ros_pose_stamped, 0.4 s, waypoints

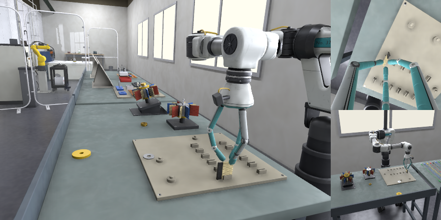R 510 73 910, 0 0 -100, -15 -99 0, 16, tips 0 -15 199, 12 7 199, -13 7 199. Base. Camera 884 510 1179, -38 -89 -25, -92 38 4
pose: {position: {x: 0.5102, y: 0.0727, z: 0.9098}, orientation: {x: 0.997, y: -0.076, z: 0.001, w: 0.000}}
gripper: {position: 0.0159}
thumb: {thumb_x: 0.0000, thumb_y: -0.0150, thumb_z: 0.1989}
index: {index_x: 0.0118, index_y: 0.0069, index_z: 0.1992}
middle: {middle_x: -0.0126, middle_y: 0.0069, middle_z: 0.1990}
base: {forward: 0.0000, left: 0.0000, turn_left: 0.000}

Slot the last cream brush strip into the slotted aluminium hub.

pose: {position: {x: 0.5095, y: 0.0732, z: 0.8988}, orientation: {x: 0.997, y: -0.076, z: 0.001, w: 0.000}}
gripper: {position: 0.0054}
thumb: {thumb_x: 0.0000, thumb_y: -0.0102, thumb_z: 0.1989}
index: {index_x: 0.0056, index_y: 0.0038, index_z: 0.1992}
middle: {middle_x: -0.0075, middle_y: 0.0039, middle_z: 0.1990}
base: {forward: 0.0001, left: 0.0001, turn_left: 0.000}
